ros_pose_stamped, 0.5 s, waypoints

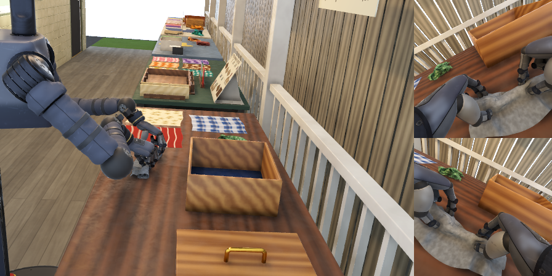R 456 45 27, 22 22 -95, 95 -27 16, 8, tips 18 30 125, 25 53 126, 6 52 127, -10 43 56, -22 41 51. L 498 154 29, 1 -28 -96, -95 31 -10, 31, tips 16 -21 124, 24 -65 125, 7 -68 125, -10 -41 60, -21 -40 54. Base. Camera 151 -1453 686, 32 89 -33, 95 -31 8
right_pose: {position: {x: 0.4564, y: 0.0455, z: 0.0274}, orientation: {x: -0.781, y: -0.604, z: -0.154, w: 0.019}}
right_gripper: {position: 0.0076}
right_thumb: {thumb_x: 0.0185, thumb_y: 0.0296, thumb_z: 0.1251}
right_index: {index_x: 0.0249, index_y: 0.0527, index_z: 0.1264}
right_middle: {middle_x: 0.0059, middle_y: 0.0518, middle_z: 0.1269}
right_ring: {ring_x: -0.0102, ring_y: 0.0430, ring_z: 0.0560}
right_little: {little_x: -0.0218, little_y: 0.0415, little_z: 0.0512}
left_pose: {position: {x: 0.4984, y: 0.1541, z: 0.0293}, orientation: {x: 0.576, y: -0.805, z: 0.117, w: 0.075}}
left_gripper: {position: 0.0309}
left_thumb: {thumb_x: 0.0156, thumb_y: -0.0211, thumb_z: 0.1240}
left_index: {index_x: 0.0235, index_y: -0.0655, index_z: 0.1254}
left_middle: {middle_x: 0.0068, middle_y: -0.0684, middle_z: 0.1247}
left_ring: {ring_x: -0.0097, ring_y: -0.0414, ring_z: 0.0600}
left_little: {little_x: -0.0212, little_y: -0.0405, little_z: 0.0543}
base: {forward: 0.0000, left: 0.0000, turn_left: 0.000}

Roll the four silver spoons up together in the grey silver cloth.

right_pose: {position: {x: 0.4661, y: 0.0422, z: 0.0420}, orientation: {x: -0.769, y: -0.606, z: -0.197, w: -0.048}}
right_gripper: {position: 0.0002}
right_thumb: {thumb_x: 0.0160, thumb_y: 0.0441, thumb_z: 0.1212}
right_index: {index_x: 0.0229, index_y: 0.0455, index_z: 0.1236}
right_middle: {middle_x: 0.0058, middle_y: 0.0447, middle_z: 0.1229}
right_ring: {ring_x: -0.0103, ring_y: 0.0420, ring_z: 0.0590}
right_little: {little_x: -0.0213, little_y: 0.0417, little_z: 0.0531}
left_pose: {position: {x: 0.5054, y: 0.1517, z: 0.0455}, orientation: {x: 0.561, y: -0.806, z: 0.190, w: 0.020}}
left_gripper: {position: 0.0104}
left_thumb: {thumb_x: 0.0155, thumb_y: -0.0346, thumb_z: 0.1222}
left_index: {index_x: 0.0232, index_y: -0.0559, index_z: 0.1242}
left_middle: {middle_x: 0.0059, middle_y: -0.0613, middle_z: 0.1239}
left_ring: {ring_x: -0.0098, ring_y: -0.0417, ring_z: 0.0591}
left_little: {little_x: -0.0212, little_y: -0.0404, little_z: 0.0534}
base: {forward: 0.0001, left: 0.0000, turn_left: 0.000}
